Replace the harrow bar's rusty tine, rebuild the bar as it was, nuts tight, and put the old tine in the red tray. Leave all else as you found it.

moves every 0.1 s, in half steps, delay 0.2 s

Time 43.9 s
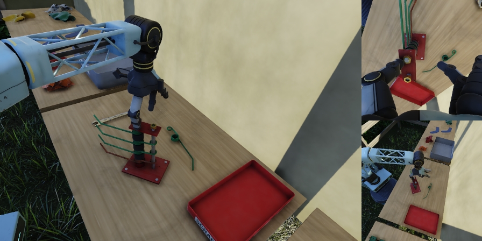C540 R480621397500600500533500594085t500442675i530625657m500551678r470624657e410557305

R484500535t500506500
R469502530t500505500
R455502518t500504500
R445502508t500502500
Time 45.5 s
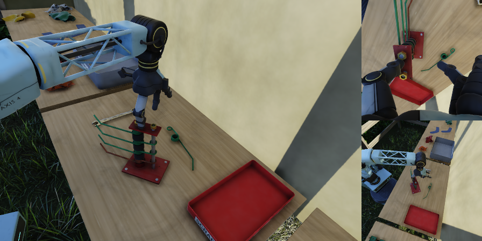C540 R483621400500600500533500595085t500443676i530625657m500551678r470624657e413559308

R457498520t500504499
R450500513
R470500501
Rt500496500
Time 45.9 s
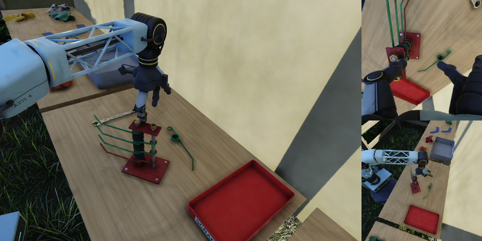C540 R482621404500600499531500595077t500450675i530625657m500551678r470624657e414560311

Rt500495501
R501500496t500495501
R497500492t500494501
R489500482t500493501
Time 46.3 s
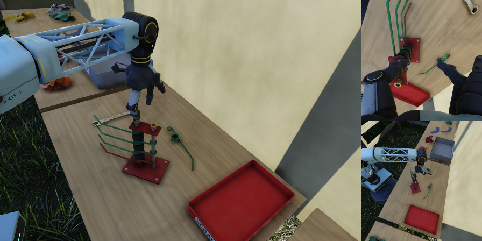C540 R476621406500600500532500595076t500451675i530625657m500551678r470624657e411559310

R484500470t500492501
R493500461t500491501
R511500459t500491500
R528500466t500492500
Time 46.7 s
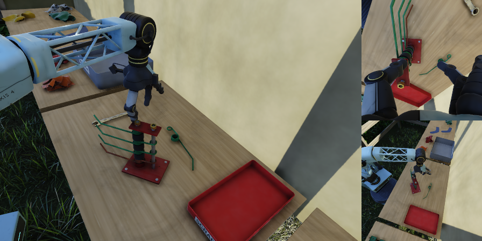C540 R474620404500600500532500595076t500451676i530625657m500551678r470624657e409557308

R541500478
R540500497
R533500512t500502500
R521500527t500505500
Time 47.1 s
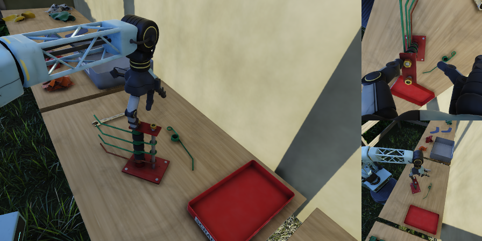C540 R478620397500600500533500594087t500441676i530625657m500551678r470624657e408556305

R508500531t500506499
R490500534t500508499
R475498531t500507499
R459498522t500505500
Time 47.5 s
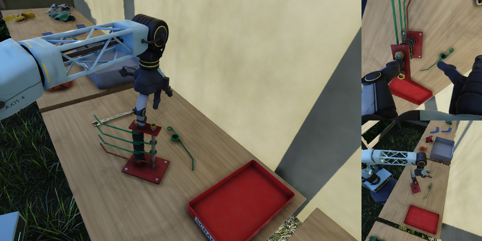C540 R483620401500600500532500595085t500443676i530625657m500551678r470624657e414560309

R447498512t500503500
R457498489t500499501
R475500474t500497501
R490500465t500494501
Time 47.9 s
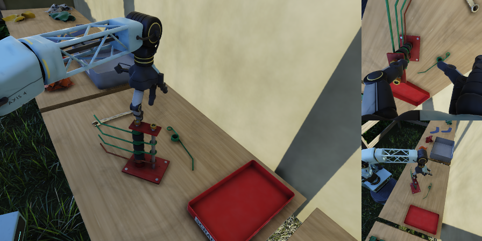C540 R477620406500600499531500595075t500452675i530625657m500551678r470624657e412559310

R507500460t500492501
R526500463t500490501
R543500468t500489501e518504489
R554502484t500494500
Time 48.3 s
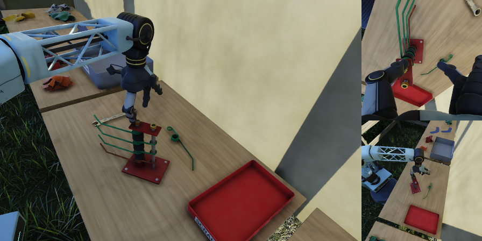C540 R473620401500600500532500595073t500454675i530625657m500551678r470624657e407556306

R542502507
R523500524t500502500
R510500531t500503499
R494500536t500504499
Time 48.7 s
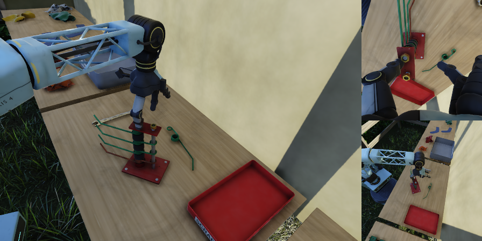C540 R482620398500600500533500594085t500442676i530625657m500551678r470624657e412558306

R477500533t500505499
R461500521t500504500
R449500511t500503500
R452500494t500497501
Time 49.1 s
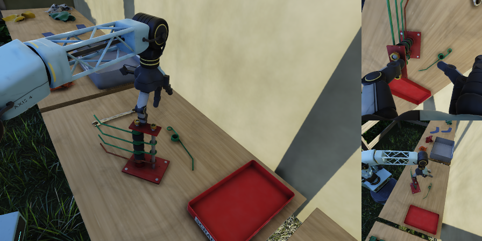C540 R483620403500600500532500595083t500444676i530625657m500551678r470624657e415561310

R473498474t500495501
R487500464t500494501
R505500460t500493501
R523500461t500492501
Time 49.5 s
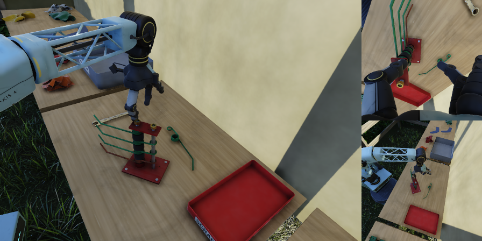C540 R474620404500600500532500595075t500452675i530625657m500551678r470624657e410558308

R539500471t500493500
R547500488
R538502507t500502500
R526500522t500504500
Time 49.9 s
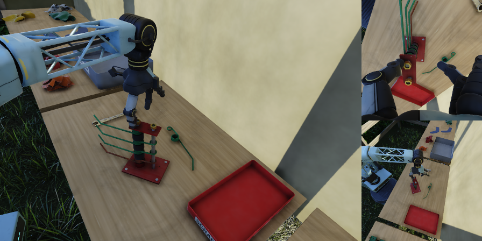C540 R475620398500600500533500594084t500443676i530625657m500551678r470624657e408556305

R514502530t500505500
R496500535t500505500
R479500532t500506500
R463498523
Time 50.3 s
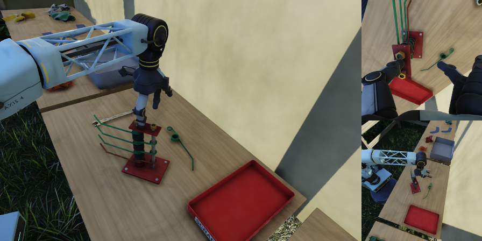C540 R483620401500600500532500595085t500443676i530625657m500551678r470624657e414560308

R450500513t500503499
R453500496t500499500
R471500477t500497500
R486500466t500495500
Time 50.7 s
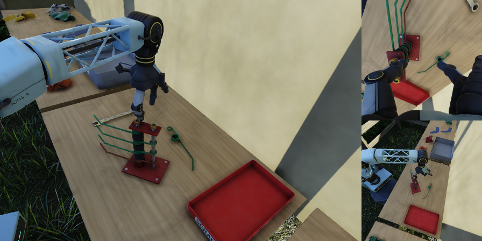C540 R478620406500600499531500595076t500452676i530625657m500551678r470624657e413560311

R501500461t500494500
R522500462t500494500
R537500471t500495500
R546500486
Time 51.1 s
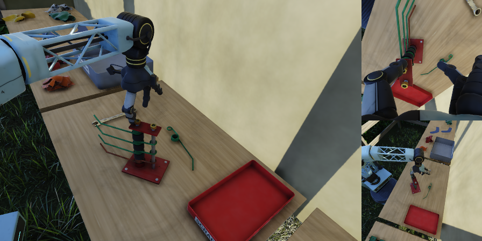C540 R473620401500600500532500595078t500450676i530625657m500551678r470624657e407556306

R538500505t500503500
R526500522
R514502530t500504500
R498500535t500504501
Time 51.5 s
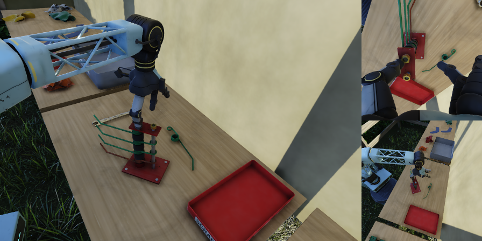C540 R481620398500600500533500594084t500443675i530625657m500551678r470624657e411558306

R483500531t500504501
R465500522
R457500510
R462498493
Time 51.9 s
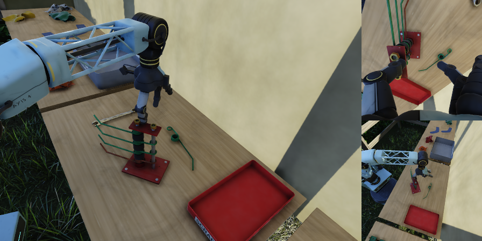C540 R483620404500600500532500595078t500449676i530625657m500551678r470624657e415560311

R470500479t500495500
R482500467t500494500
R499500462
R518500462t500494499
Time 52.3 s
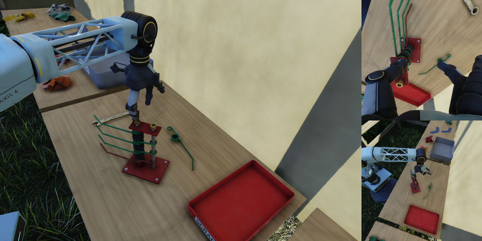C540 R475620405500600500532500595076t500452676i530625657m500551678r470624657e410558309

R528500466t500495499
R529500468
R512494476t500502500
R498482478t500503500
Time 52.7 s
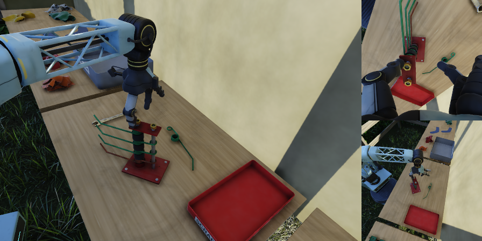C540 R475620398500600500533500594084t500443676i530625657m500551678r470624657e407556305

R488480476
R480488469t500503500
R478498469
R489502482
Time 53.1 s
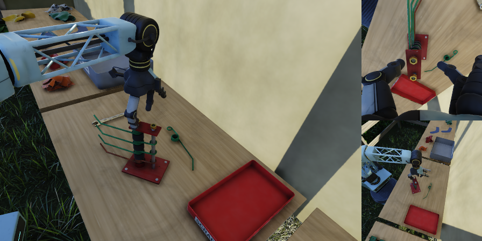C540 R477618393500600500532500595082t500445676i530625657m500551678r470624657e404554302

hold
hold
hold
R498498500500498500500t500503500m500497500
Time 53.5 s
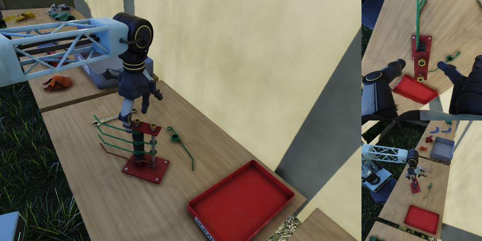C540 R474618389500600500532500595081t500447676i530625657m500551678r470624657e400552299

R500498500t500507497m500494497
R500498500502498500500t500510492m500490492
R500502500502496500500t500511487m500489487
R500504500502496500500t500511485m500489485
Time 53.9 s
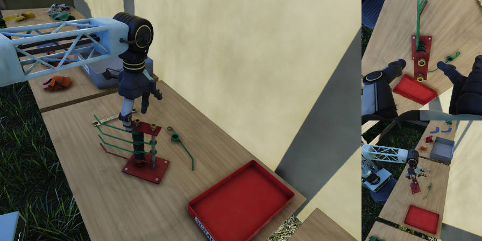C540 R474617389500600500532500595076t500449675i530625657m500548677r470624657e400553300

Rt500511489m500490490
R500500500502498500500m500490495
R498500500502496500500m500497498
R500500500502496500500t500502499m500497499
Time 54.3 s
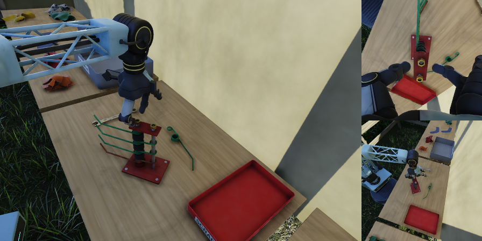C540 R474618389500600501530499596047t500463661i530625657m500533662r470624657e400552299

R500502502502496500500t500502501m500498500
Rt500494506i500499501m500496499
R500502500502498500500t500503499i500495504m500488496r500495505
R500500500502496500500t500502499i500500499m500499500r500501500
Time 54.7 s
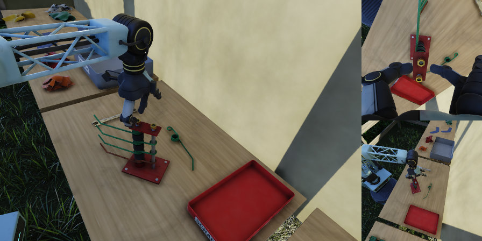C540 R474618389501600503527497596037t500468657i530625657m500529660r470624657e399552299

R500500500t500508497i500497502m500496499r500497503
R500500500500496500500t500503500i500503497m500505502r500502498
R502504500
R500510500
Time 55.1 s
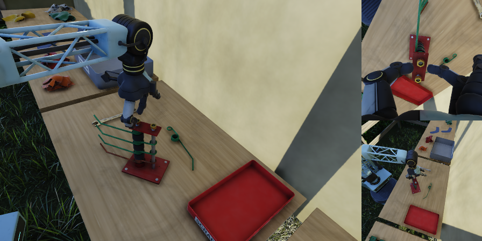C540 R474618389501600504525496597030t500469658i530622659m500522658r470623658e399552298

R500518500502500500500r500503497
R500520498
R500518498
R500512500
